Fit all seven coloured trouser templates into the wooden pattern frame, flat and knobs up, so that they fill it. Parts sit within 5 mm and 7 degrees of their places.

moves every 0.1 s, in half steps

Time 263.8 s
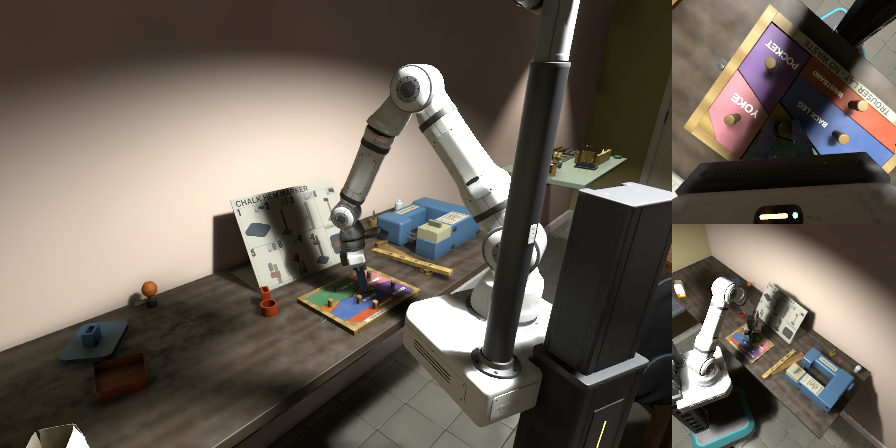C520 R523645514525597499500499400026e545506490

hold
hold
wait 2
R500492500
R500482500
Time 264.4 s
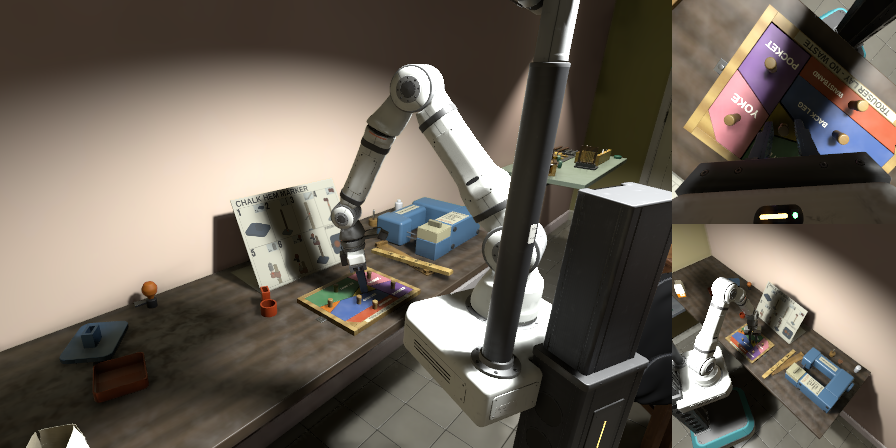C520 R523645514525597499500499400030e545506490

R500466498
R502450498500500500540
R500432500500500500540
R500420500500500500540
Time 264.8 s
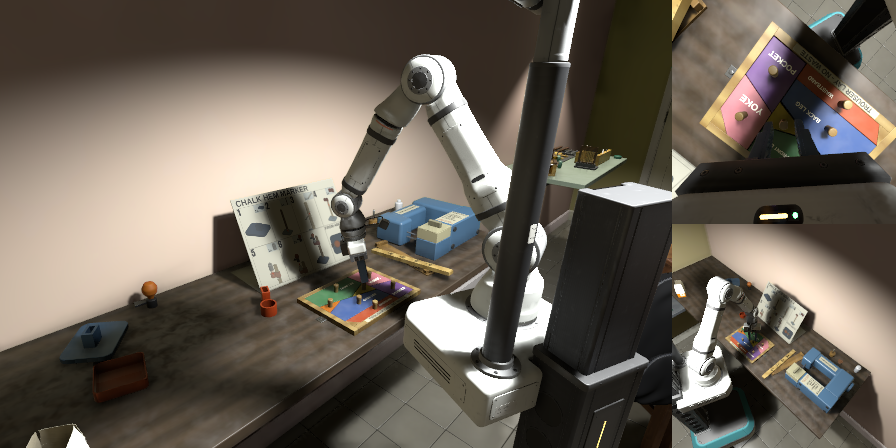C520 R523635513525597500500500400030e552500486

R500420500500500500540
R502428500500500498540
R500444500500500498540
R500460500500500500540
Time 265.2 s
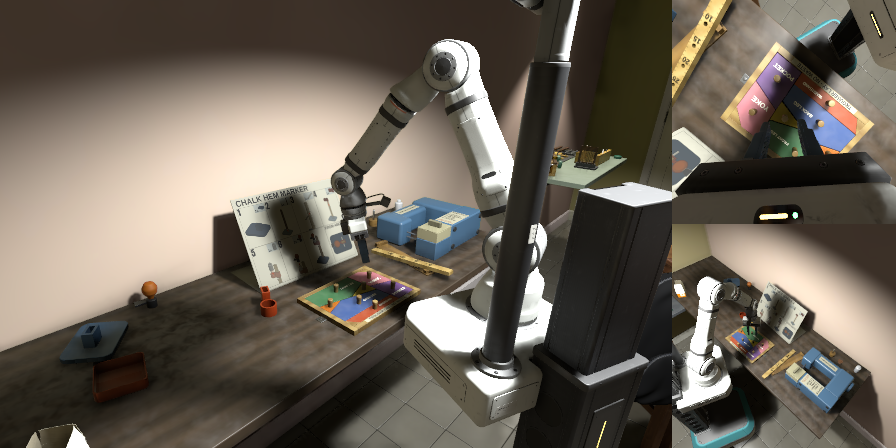C520 R523620513525597500500500400042e561494480

R500478500500500500540
R500492500500500500540
R500500500500500500540
R500500500500500500540
